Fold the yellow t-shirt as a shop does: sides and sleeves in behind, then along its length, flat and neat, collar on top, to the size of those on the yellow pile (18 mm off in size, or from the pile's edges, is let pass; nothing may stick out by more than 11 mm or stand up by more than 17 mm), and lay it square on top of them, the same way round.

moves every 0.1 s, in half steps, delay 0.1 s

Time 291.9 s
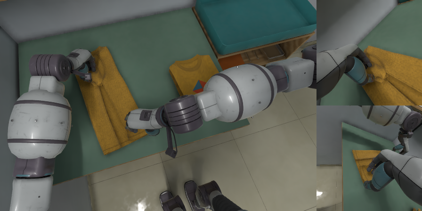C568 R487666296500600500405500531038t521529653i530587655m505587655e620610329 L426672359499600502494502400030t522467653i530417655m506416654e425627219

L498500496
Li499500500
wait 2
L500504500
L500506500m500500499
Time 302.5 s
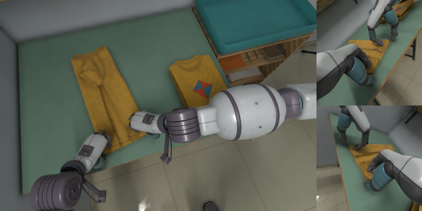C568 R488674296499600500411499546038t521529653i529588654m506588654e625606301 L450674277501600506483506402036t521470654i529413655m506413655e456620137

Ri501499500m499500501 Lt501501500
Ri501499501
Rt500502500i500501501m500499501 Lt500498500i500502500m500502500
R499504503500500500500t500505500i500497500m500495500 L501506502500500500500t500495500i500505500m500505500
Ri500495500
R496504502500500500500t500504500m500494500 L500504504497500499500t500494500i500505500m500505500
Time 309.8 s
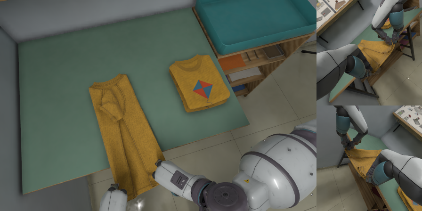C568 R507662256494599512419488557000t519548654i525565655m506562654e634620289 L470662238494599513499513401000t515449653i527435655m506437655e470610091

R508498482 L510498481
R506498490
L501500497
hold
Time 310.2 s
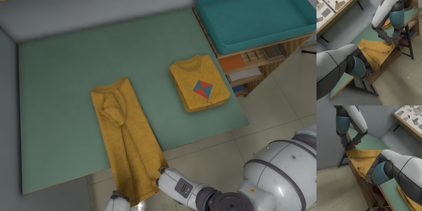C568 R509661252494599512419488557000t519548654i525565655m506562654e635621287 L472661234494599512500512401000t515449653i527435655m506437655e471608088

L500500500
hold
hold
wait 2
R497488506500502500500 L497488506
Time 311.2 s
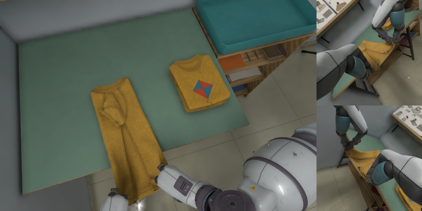C568 R508656255494599513420488559000t519548654i525565655m506562654e633620289 L470656237494599512500512401000t515449653i527435655m506437655e468608091

R489468522500504500500e486484516 L488468524500502500500
R487470527500504500500e488486516 L486470530
R486474530498504501500e490490512 L486476533
R485476535498504501500e491488514 L484478538
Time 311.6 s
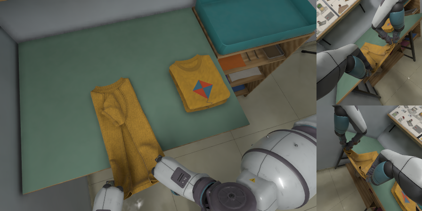C568 R506650260494599512422488561000t519548654i525565655m506562654e630617292 L468650243494599512499512401000t515449653i527435655m506437655e462608098

R484480538500504500500e492484515 L481480542
R481484544500502500500e493482517 L480482547499502498500
R479484550497500499500e494478519 L478484552497502499500
R477488555e497478520 L475488559497500499500
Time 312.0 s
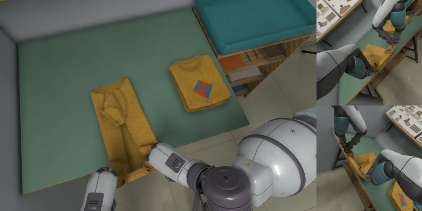C568 R502646268494599512423488563000t519548654i525565655m506562654e629614295 L464646251494599512499512401000t515449653i527435655m506437655e459610106

R476488558497500499500e494478519 L474488562
R476494558e495480516 L476494561497500499500
R476498558497500499500e496482514 L476498561
R477504555e497486511 L474502562499500498500
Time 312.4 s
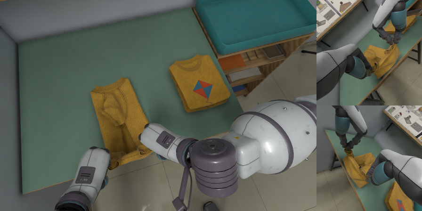C568 R497643282496599510423490563000t519548654i525565655m506562654e627608299 L458644265495599509499509400000t515449653i527435655m506437655e454615125

R477510555e496488509 L476510561
R476516558e496490509 L476516561
R476518558e495490507 L474518562
R476520558498500501500 L476520561500500500500
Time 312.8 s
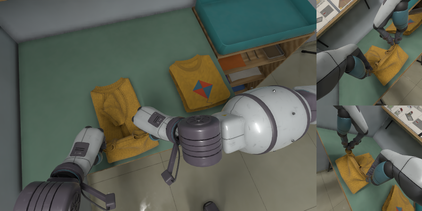C568 R492646294496600509423491563000t519548654i525565655m506562654e626606301 L453646279496600508499508400000t515449653i527435655m506437655e454619139

R476518558 L476518561
R476518558 L475518559
R476516558500500500500 L476516561500500500500
R476512558e484486508 L476512561
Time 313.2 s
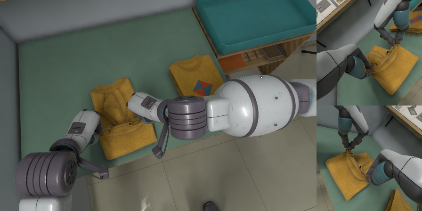C568 R487650307496600508423492563000t519548654i525565655m506562654e623604302 L448651292497600508499508400000t515449653i527435655m506437655e454620153

R477512560e483484511 L477510560
R477512560498500501500e481486508 L476510558
R476512558e480490506 L476510558498498501500
R476508558 L476510558
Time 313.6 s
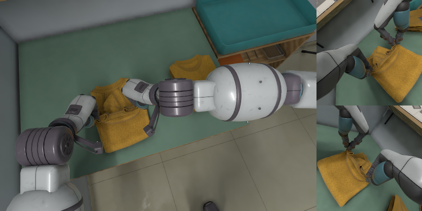C568 R481653320497600507423493563000t519548654i525565655m506562654e619601304 L442653305497600507499507400000t515449653i527435655m506437655e455620167

R480512556500500500500 L478512557
R480512556 L480510556
R479512554 L479510554
R480512552 L480514552500500500500
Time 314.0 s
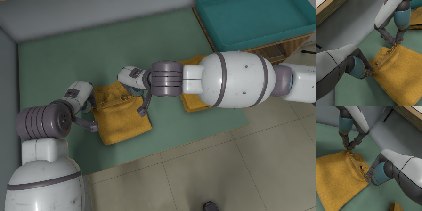C568 R477656332497600506423494563000t519548654i525565655m506562654e613599305 L438656318497600506499506400000t515449653i527435655m506437655e456619180

R482512551500502500500e475486504 L481512549
R481512549 L482512548
R483514545500500500500 L482514546
R484514542 L482514543
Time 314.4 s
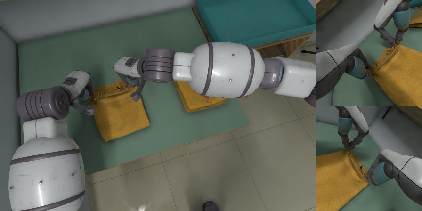C568 R473658342497600506423494564000t519548654i525565655m506562654e608597305 L434658327498600506499506400000t515449653i527435655m506437655e457617189

R483510541 L481510542500500500500
R485510540500500500500 L484512538
R486514537 L486512537
R486514533 L487512534
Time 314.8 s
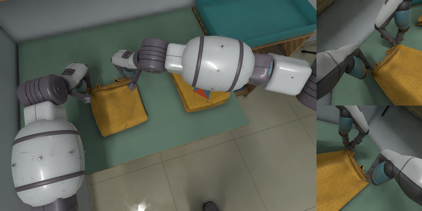C568 R470661351498600505423495563000t519548654i525565655m506562654e602595305 L430661336498600505499505400000t515449653i527435655m506437655e459613199

R487510532 L487510532
R488508529 L490510528
R491508525 L490508524498500501500
R497506515 L492504515
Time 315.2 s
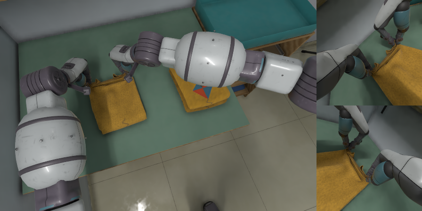C568 R467663358498600505423495563000t519548654i525565655m506562654e596594304 L428664343498600505499505400000t515449653i527435655m506437655e461610208

R498502505500500500500e496492502
hold
R499498498
L500500500
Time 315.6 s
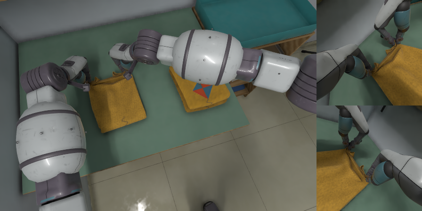C568 R466664360498600505423495563000t519548654i525565655m506562654e595593304 L427664345498600504499504400000t515449653i527435655m506437655e462609211

hold
hold
hold
L500500500
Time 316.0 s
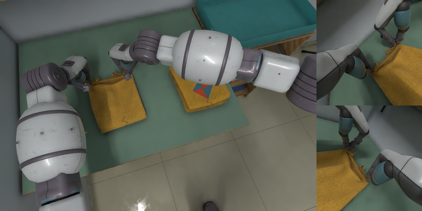C568 R466664360498600505423495563000t519548654i525565655m506562654e595593304 L427664346498600505499505400000t515449653i527435655m506437655e462609211

hold
hold
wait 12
R497504504497502499500 L498504505497498499500
R496508509494502497500 L496508509494498497500
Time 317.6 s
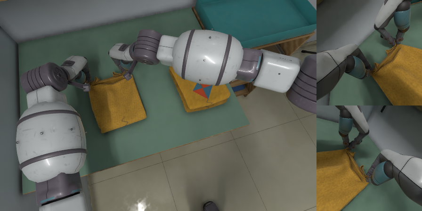C568 R466665360498600504423496564000t519548654i525565655m506562654e594593304 L427665346498600504500504400000t515449653i527435655m506437655e462608212

R495510512491502496500 L494510514491500496500
R496512514490504494500 L494512514489500497500
R496514514490504494500 L495512512489498497500
R496512514490504494500 L496510509488498495500
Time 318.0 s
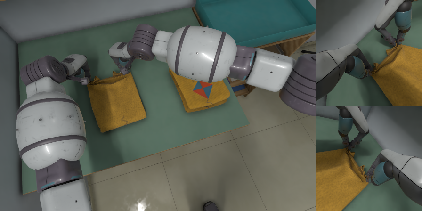C568 R465667363502600496425504566000t519548654i525565655m506562654e587591302 L426667348502600496500496400000t515449653i527435655m506437655e464603220

R496510509490504494500 L497510511488498495500
R496510509490504494500 L494508510488498495500
R498510508487504493500 L496510509488498495500
R497508506487504493500 L497506506488498495500
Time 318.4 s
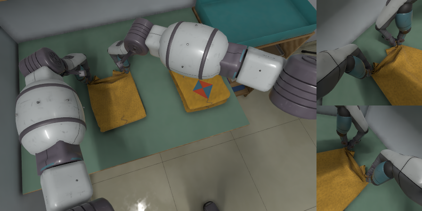C568 R465670364506599487427513567000t519548654i525565655m506562654e578588300 L425670350506599487501487401000t515449653i527435655m506437655e466594230

R497504504490502494500 L500504504488498495500
R500502500493502495500 L498502501489498497500
R502500499495502496500 L500500500
R501500497496500497500 L501498497497500499500
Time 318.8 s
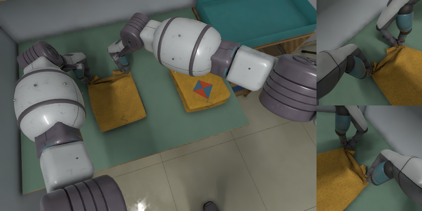C568 R464670364509598481429520567000t519548654i525565655m506562654e572585298 L426670350510598481502480402000t515449653i527435655m506437655e469587238

R503500496 L501500493497500499500
R501500493497500499500 L502500492497500499500
R504500491 L504502491497500499500
R506500490496500497500 L504500491496500497500
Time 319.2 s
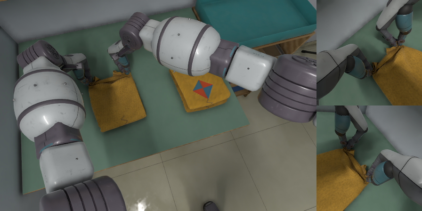C568 R465670363510597479429522566000t519548654i525565655m506562654e572585298 L426670348510597479502478402000t515449653i527435655m506437655e468588237

R506500490 L504500486
R504500486497500499500 L504500486497500499500
R505502484497500499500 L505504484
R504500486497500499500 L507498487497500499500
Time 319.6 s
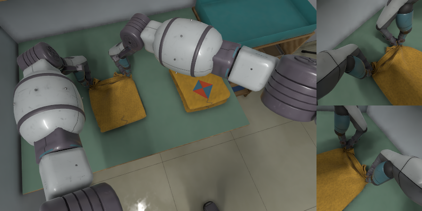C568 R466670360511597477429524566000t519548654i525565655m506562654e575587298 L427671345511597477502476403000t515449653i527435655m506437655e467591233

R505500488497500499500 L505498488
R507502487497500499500 L505502488498500496500
L502502492
hold
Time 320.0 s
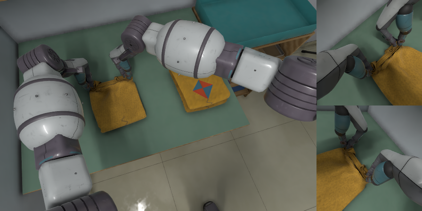C568 R467671358512596475429525566000t519548654i525565655m506562654e577588299 L428671343513596475501475403000t515449653i527435655m506437655e466593231

hold
R499500498499500498500
hold
hold
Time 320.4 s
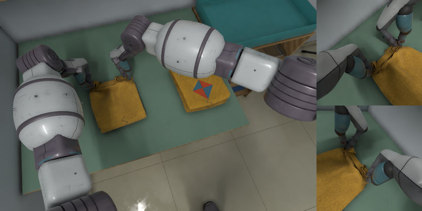C568 R467670357512596475429526566000t519548654i525565655m506562654e576588299 L428670343513596475501475403000t515449653i527435655m506437655e466593231

hold
hold
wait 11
R502496499503500501500 L502496499501500502500
R502490499504500503500 L501490497505500504500
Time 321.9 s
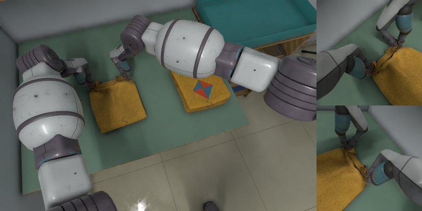C568 R467670357512596476429525566000t519548654i525565655m506562654e577588299 L428670343512596476501475403000t515449653i527435655m506437655e466594230

R501486497506500503500e529500516 L500486496506500503500
R503482496509500504500e534500518 L502484495508500502500
R503480496510500506500 L502482495509500504500
R504478495510500506500 L503480494510500506500
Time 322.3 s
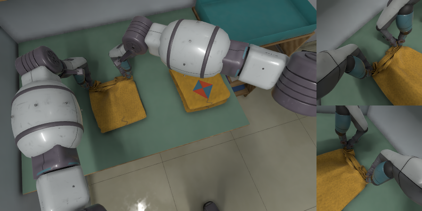C568 R467666357509598482428519567000t519548654i525565655m506562654e584588303 L428666342509598482502481402000t515448653i527435655m506437655e463599223

R505478493509500504500 L502478490510500506500
R505476493509500504500 L503478489511500503500
R505476488510500506500 L505476488511500503500
R508478485509500504500 L505478484509500504500
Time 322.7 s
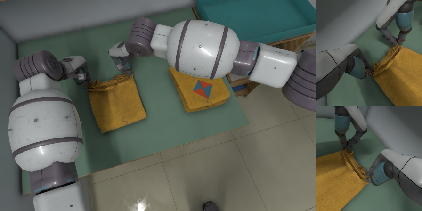C568 R468662356506599489428512568000t519548654i525565655m506562654e590589304 L429662341505599489503489401000t515448653i527435655m506437655e461603216

R508480482507500505500 L507480483509502504500
R507480483506500503500 L506480481508500502500
R507486483506500503500 L507486483505500502500
R505486488 L504488486505500502500
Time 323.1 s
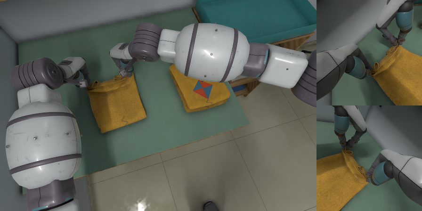C568 R470657352502600496428504569000t519548654i525565655m506562654e599591307 L430657337502600496503496400000t515449653i527435655m506437655e459609206

R503492494501500502500 L503494494503500501500
hold
L500500500
hold
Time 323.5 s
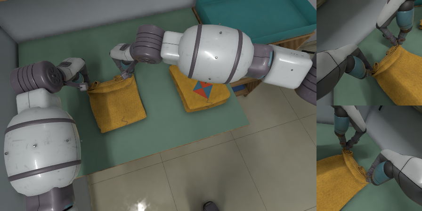C568 R470656351501600497428503569000t519548654i525565655m506562654e600591307 L430656336501600497503497400000t515449653i527435655m506437655e458610204

R500500500
hold
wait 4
L499498498
hold
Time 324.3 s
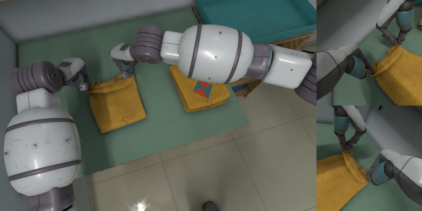C568 R470656351501600497428503569000t519548654i525565655m506562654e600591307 L430656336502600497503497400000t515449653i527435655m506437655e458610204

hold
hold
hold
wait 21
R505488488503500501500 L503488489503500501500
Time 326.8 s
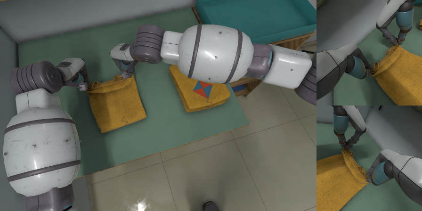C568 R470656351501600497428503569000t519548654i525565655m506562654e600591307 L430656336502600497503497400000t515449653i527435655m506437655e458610204

R510476476505500502500e524496510 L509478479504500503500
R514470470505500502500 L512472471506500503500
R512470467505498502500 L512468471505500502500
R513472468505498502500 L511470469505500502500
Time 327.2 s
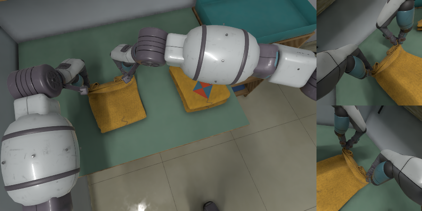C568 R472652347500600500428500569000t519548654i525565655m506562654e604591308 L432652332500600500503500400000t515449653i527435655m506437655e457612198

R511470469505500504500 L512470471505500502500e485504458
R513468468505500504500 L513470468505500502500
R513468466505500502500 L513466468505500502500
R512466464505498502500 L513468466506500503500
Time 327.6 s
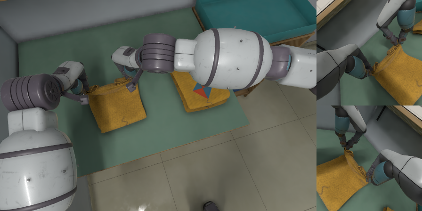C568 R475644339497600505427495568000t519548654i525565655m506562654e611591309 L434644325498600505503505400000t515449653i527435655m506437655e453614186

R515468465506498503500 L513468466506500503500
R515466465506500503500e522494507 L513466466506500503500
R514466463506500503500 L513464466506500503500
R515464465508500502500 L513466466505502502500
